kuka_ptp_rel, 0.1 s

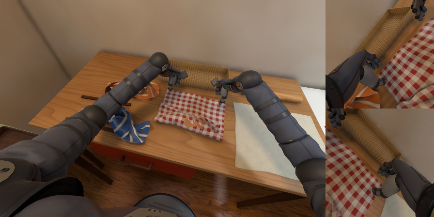R joints 49 25 -46 87 32 -74 29, 648 -129 899, 1 0 -100, 98 20 1, 47, tips 15 15 124, 21 77 125, 4 78 125, -12 78 122, -28 91 109. L joints 49 19 -41 81 34 -74 17, 659 103 903, 0 0 -100, -94 33 0, 38, tips 15 -21 124, 21 -73 125, 4 -73 125, -12 -74 122, -27 -76 109. Torso joints 704. Base. Head 15 52. Camera 123 19 1409, 60 16 -79, 26 -97 0

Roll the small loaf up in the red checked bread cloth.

R: PTP_REL {A1 -0.35, A2 -0.40, A3 -0.19, A4 -1.05, A5 -0.39, A6 0.66, A7 0.00}
R: GRIP(39.7)
R: SET_thumb({thumb_x 0.0, thumb_y 2.0, thumb_z 0.0})
R: SET_middle({middle_x 0.0, middle_y -1.1, middle_z 0.0})
R: SET_ring({ring_x 0.0, ring_y -1.0, ring_z 0.0})
L: PTP_REL {A1 -0.67, A2 -0.38, A3 -0.15, A4 -0.88, A5 -1.05, A6 1.32, A7 0.67}
L: GRIP(37.6)
